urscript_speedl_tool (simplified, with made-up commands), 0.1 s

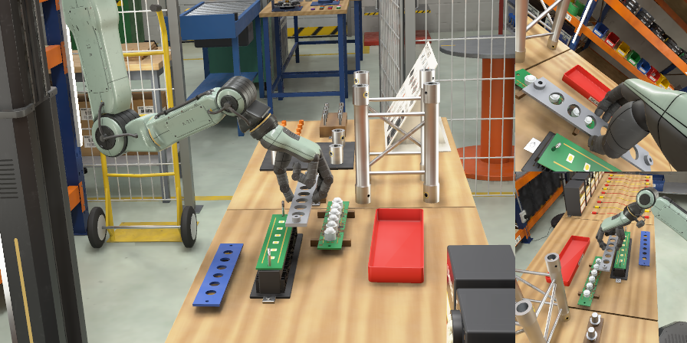R 65 608 1766, 3 100 0, 99 -3 -15, 39, tips 20 26 149, 31 84 150, 9 84 150, -13 51 68. Camera 736, -2 30 95, 100 6 0

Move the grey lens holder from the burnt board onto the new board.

speedl(in_tool([-0.195, -0.108, -0.002, 0.00, 0.00, 0.00]), a=5)
rq_move(202)
set_thumb([0.000, 0.000, 0.000])
set_index([0.000, 0.000, 0.000])
set_middle([0.000, 0.000, 0.000])
set_ring([0.000, 0.000, 0.000])
